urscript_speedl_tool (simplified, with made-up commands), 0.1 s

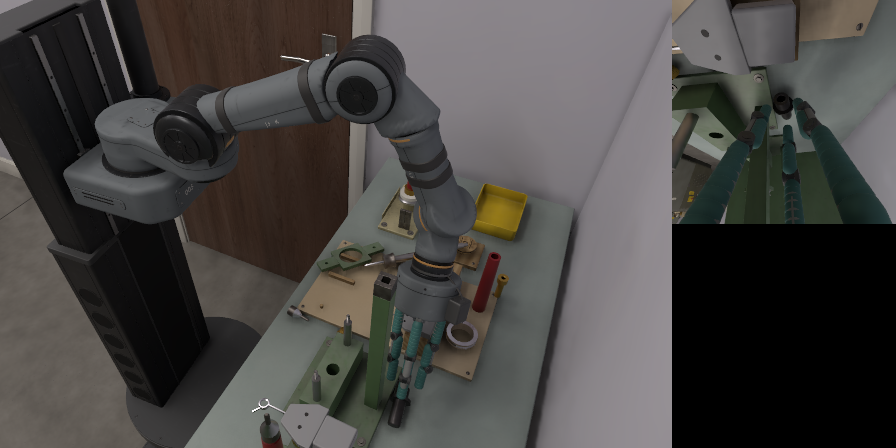R 117 758 426, -16 89 -43, 96 24 15, 40. Base. Camera 805, 0 68 73, 100 0 0

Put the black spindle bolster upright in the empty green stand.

speedl(in_tool([-0.003, -0.001, 0.076, 0.00, 0.00, 0.00]), a=5)
rq_move(175)
set_base([0.000, 0.000, 0.00])
